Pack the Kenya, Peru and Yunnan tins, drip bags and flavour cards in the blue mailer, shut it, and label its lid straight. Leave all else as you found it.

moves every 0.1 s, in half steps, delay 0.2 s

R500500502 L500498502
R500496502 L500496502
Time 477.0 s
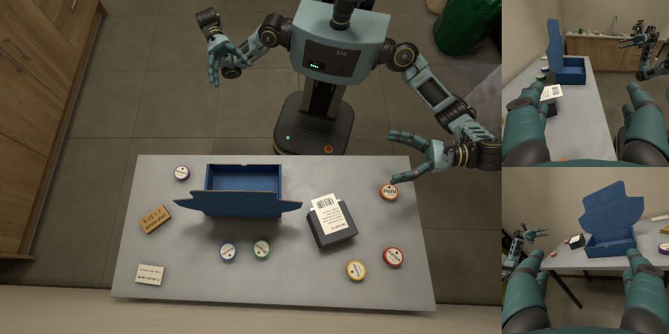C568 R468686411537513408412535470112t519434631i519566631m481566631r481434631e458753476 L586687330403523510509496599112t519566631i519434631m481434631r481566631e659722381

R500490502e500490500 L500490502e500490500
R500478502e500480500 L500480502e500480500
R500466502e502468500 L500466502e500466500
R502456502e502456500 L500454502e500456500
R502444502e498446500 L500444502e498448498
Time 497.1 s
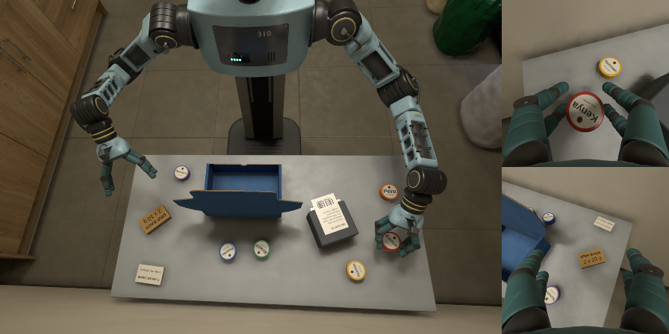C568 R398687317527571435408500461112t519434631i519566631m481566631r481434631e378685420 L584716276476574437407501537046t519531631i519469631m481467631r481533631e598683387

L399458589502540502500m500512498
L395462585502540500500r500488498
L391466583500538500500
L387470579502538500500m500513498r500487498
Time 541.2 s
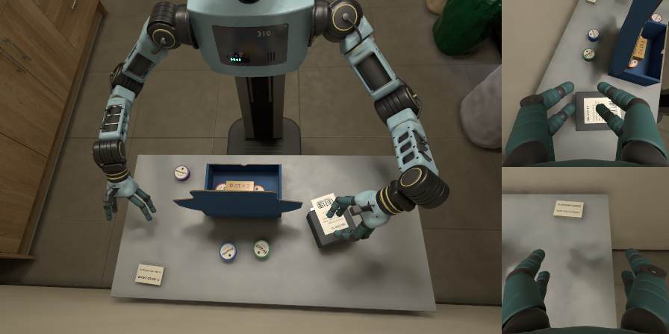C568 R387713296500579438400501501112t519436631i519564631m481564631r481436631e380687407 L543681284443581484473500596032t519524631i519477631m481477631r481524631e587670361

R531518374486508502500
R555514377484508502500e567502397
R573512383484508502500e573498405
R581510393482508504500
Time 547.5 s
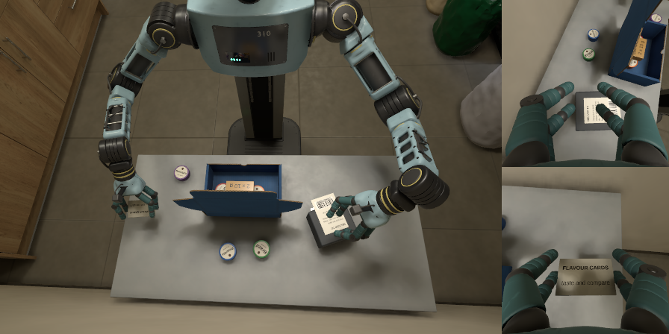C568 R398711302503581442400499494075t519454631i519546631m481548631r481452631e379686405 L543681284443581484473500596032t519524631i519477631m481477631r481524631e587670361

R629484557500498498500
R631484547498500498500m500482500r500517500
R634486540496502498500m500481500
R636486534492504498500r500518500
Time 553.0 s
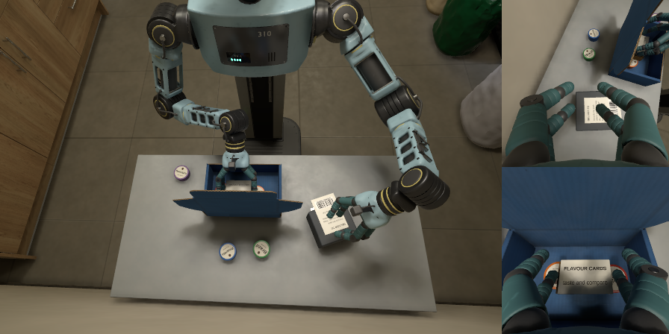C568 R473715319498571430400500503101t519441631i519559631m481551633r481448633e413704395 L543681283443581484473500596032t519524631i519477631m481477631r481524631e587670361

R460394504520458504500m500504499e481470446
R446396505520454506500
R434402505518452506500r500499500
R424408505516452508500e441446449
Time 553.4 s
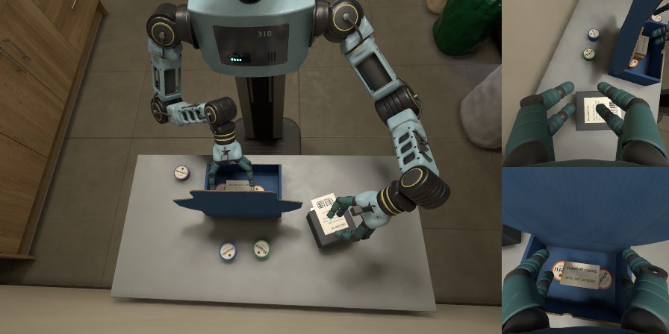C568 R470699319508576436401499487101t519441631i519559631m481558631r481442631e412701387 L543681284443581484473500596032t519524631i519477631m481477631r481524631e587670361

R414414503514452508500e409426455
R404420499512452508500e382406469
R394426493510452506500e372398493
R386434489508450504500e370392519
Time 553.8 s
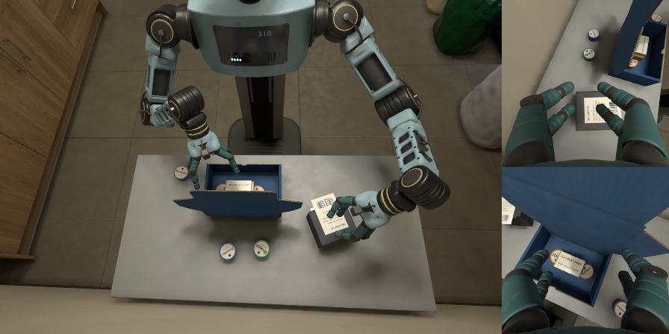C568 R459684320521582447408498460101t519441631i519559631m481559631r481441631e404693379 L543681284443581484473500596032t519524631i519477631m481477631r481524631e587670361

R378444483506450502500e380396539
R372454477502450498500e409418547
R374472463500452496500e440448541
R379494449498452494500e472474520
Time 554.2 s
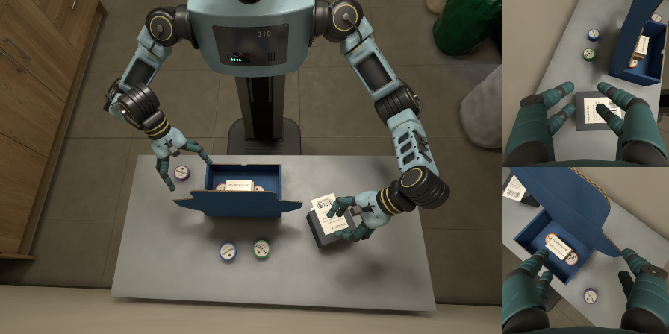C568 R441673318531586459424497436101t519441631i519559631m481559631r481441631e383677381 L543681284443581484473500596032t519524631i519477631m481477631r481524631e587670361

R403524433496452492500
R437550419494452490500
R475562418494456490500
R505558432496466492500
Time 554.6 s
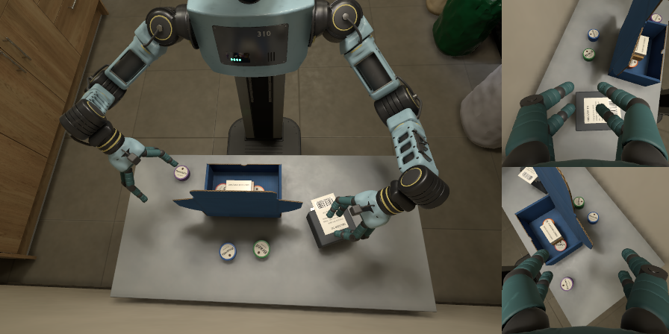C568 R422671311544584470444499417101t519441631i519559631m481559631r481441631e375670385 L543681284443581484473500596032t519524631i519477631m481477631r481524631e587670361

R520542456498476496500
R518524478
hold
hold
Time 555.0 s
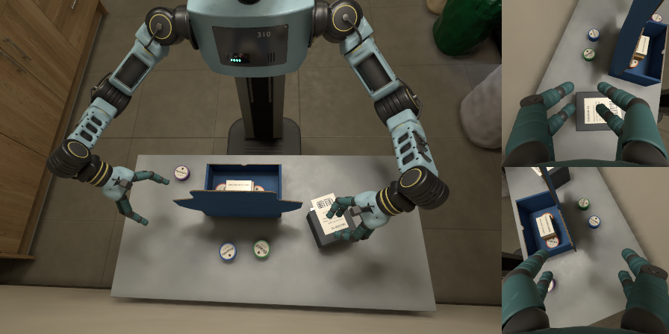C568 R419680299555581479464500407101t519441631i519559631m481559631r481441631e381671378 L543681283443581484473500596032t519524631i519477631m481477631r481524631e587670361

hold
hold
hold
hold
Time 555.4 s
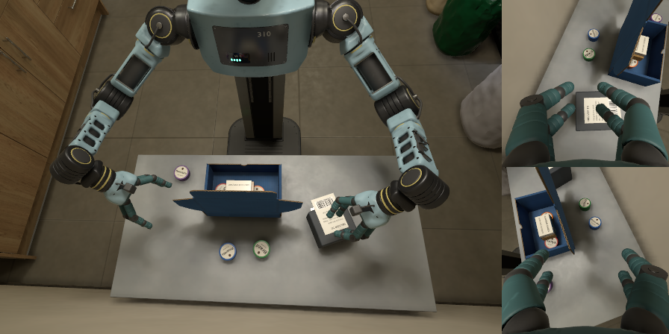C568 R420681298555581480466500406101t519441631i519559631m481559631r481441631e382672377 L543681284443581484473500596032t519524631i519477631m481477631r481524631e587670361

hold
R502500502
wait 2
R502498504 B496498500
B485493500
B470487500
B458481501
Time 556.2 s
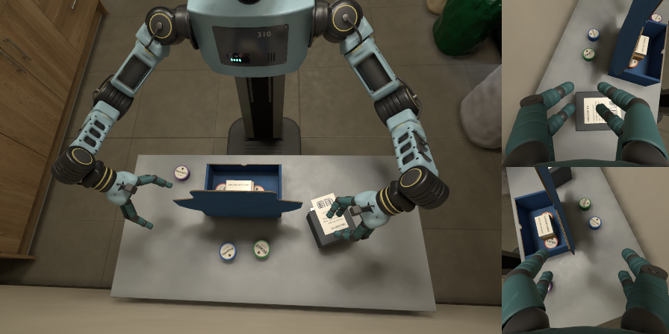C568 R421681298555581480466500406101t519441631i519559631m481559631r481441631e382672377 L543682284443581484473500596032t519524631i519477631m481477631r481524631e587670361

R494494514 B453479501
B454479501
B462483500
B476489500
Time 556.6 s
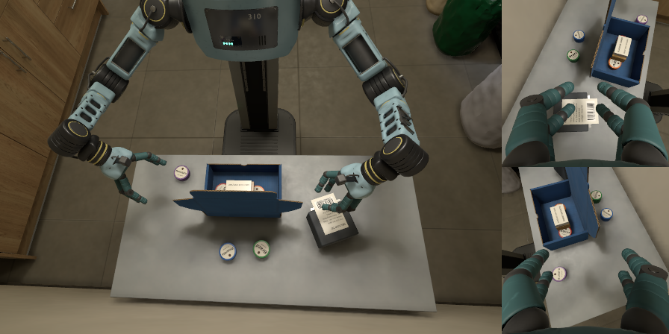C568 R414681318555581480466500406101t519441631i519559631m481559631r481441631e375672393 L536680303443581483473501596032t519524631i519477631m481476631r481524631e581670377

hold
hold
hold
hold
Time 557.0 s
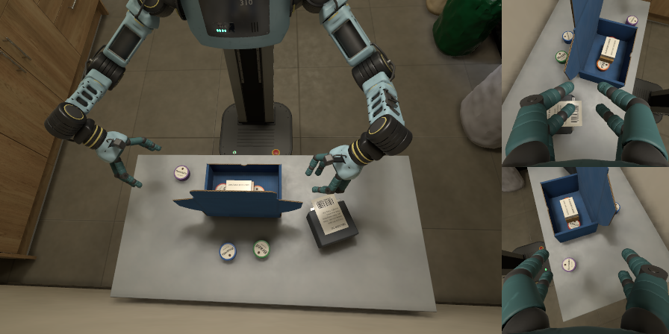C568 R410681326555581480466500406101t519441631i519559631m481559631r481441631e371672404 L532681312443581483472501596032t519524631i519477631m481476631r481524631e576670388

hold
hold
hold
hold
